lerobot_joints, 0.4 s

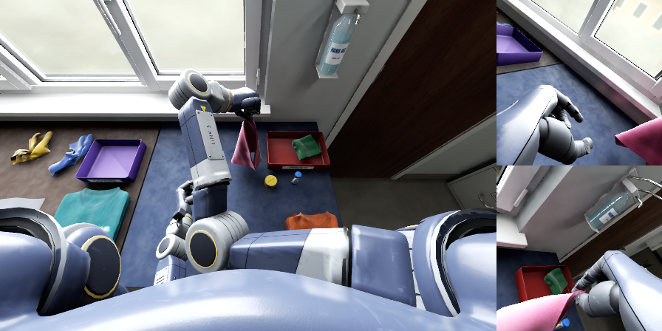R joints 106 -66 -123 69 -103 -87 53, 518 -2 357, 7 -28 -96, 69 -68 25, 0, tips 10 46 122, 17 52 126, 6 45 63, -10 43 56, -22 42 51. L joints 21 -45 -6 109 111 -13 -46, 361 172 168, 72 -56 -41, -62 -79 1, 15, tips 15 -26 125, 15 -68 125, 6 -44 74, -9 -40 66, -21 -39 60. Torso joints 693. Base. Head 0 60. Camera 98 1 777, 50 0 -87, 0 -100 0
{"right_j1.pos": 106.5, "right_j2.pos": -66.4, "right_j3.pos": -122.7, "right_j4.pos": 69.2, "right_j5.pos": -102.7, "right_j6.pos": -87.3, "right_j7.pos": 52.9, "right_grip.pos": 0, "right_thumb_x.pos": 9.8, "right_thumb_y.pos": 46.1, "right_thumb_z.pos": 122.2, "right_index_x.pos": 16.8, "right_index_y.pos": 52.1, "right_index_z.pos": 125.7, "right_middle_x.pos": 6.4, "right_middle_y.pos": 44.7, "right_middle_z.pos": 62.7, "right_ring_x.pos": -10.1, "right_ring_y.pos": 42.6, "right_ring_z.pos": 55.6, "right_little_x.pos": -21.9, "right_little_y.pos": 41.7, "right_little_z.pos": 50.6, "left_j1.pos": 20.8, "left_j2.pos": -45.0, "left_j3.pos": -6.1, "left_j4.pos": 108.8, "left_j5.pos": 111.4, "left_j6.pos": -13.5, "left_j7.pos": -46.3, "left_grip.pos": 16, "left_thumb_x.pos": 14.9, "left_thumb_y.pos": -25.7, "left_thumb_z.pos": 124.5, "left_index_x.pos": 15.0, "left_index_y.pos": -68.2, "left_index_z.pos": 125.4, "left_middle_x.pos": 6.3, "left_middle_y.pos": -43.5, "left_middle_z.pos": 74.4, "left_ring_x.pos": -9.5, "left_ring_y.pos": -40.3, "left_ring_z.pos": 66.0, "left_little_x.pos": -21.4, "left_little_y.pos": -39.0, "left_little_z.pos": 59.9, "t1.pos": 692.8, "forward.pos": 0.0, "left.pos": 0.0, "turn_left.pos": 0.0, "pan.pos": 0.1, "tilt.pos": 60.2}

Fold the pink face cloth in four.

{"right_j1.pos": 106.5, "right_j2.pos": -66.5, "right_j3.pos": -122.7, "right_j4.pos": 69.1, "right_j5.pos": -102.7, "right_j6.pos": -87.3, "right_j7.pos": 52.9, "right_grip.pos": 0, "right_thumb_x.pos": 20.8, "right_thumb_y.pos": 82.7, "right_thumb_z.pos": 98.9, "right_index_x.pos": 26.7, "right_index_y.pos": 8.9, "right_index_z.pos": 95.5, "right_middle_x.pos": 6.4, "right_middle_y.pos": 44.5, "right_middle_z.pos": 63.3, "right_ring_x.pos": -10.3, "right_ring_y.pos": 42.8, "right_ring_z.pos": 55.3, "right_little_x.pos": -21.4, "right_little_y.pos": 41.7, "right_little_z.pos": 50.5, "left_j1.pos": 13.0, "left_j2.pos": -40.0, "left_j3.pos": -9.5, "left_j4.pos": 107.9, "left_j5.pos": 115.0, "left_j6.pos": 1.1, "left_j7.pos": -44.9, "left_grip.pos": 17, "left_thumb_x.pos": 14.9, "left_thumb_y.pos": -25.1, "left_thumb_z.pos": 124.8, "left_index_x.pos": 14.7, "left_index_y.pos": -68.5, "left_index_z.pos": 125.4, "left_middle_x.pos": 6.1, "left_middle_y.pos": -43.5, "left_middle_z.pos": 73.9, "left_ring_x.pos": -9.5, "left_ring_y.pos": -40.4, "left_ring_z.pos": 66.0, "left_little_x.pos": -21.2, "left_little_y.pos": -39.0, "left_little_z.pos": 60.0, "t1.pos": 693.0, "forward.pos": -0.1, "left.pos": 0.1, "turn_left.pos": 0.0, "pan.pos": 0.1, "tilt.pos": 60.2}
